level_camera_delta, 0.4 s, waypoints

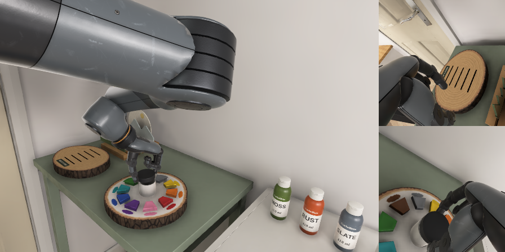R -109 357 606, 4 100 3, 83 -5 55, 32, tips 16 12 123, 26 74 125, 6 45 64, -13 42 57. L -269 278 839, 0 100 0, 97 0 23, 24, tips 16 -19 123, 26 -74 125, 6 -44 75, -13 -40 66. Camera 453, 1 33 95, 100 -3 0

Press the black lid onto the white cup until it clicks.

R499511501503500497485t503520497i499481496m500500500r500499500 L500500500500500500501t500500500i500501500m500500500r500500500
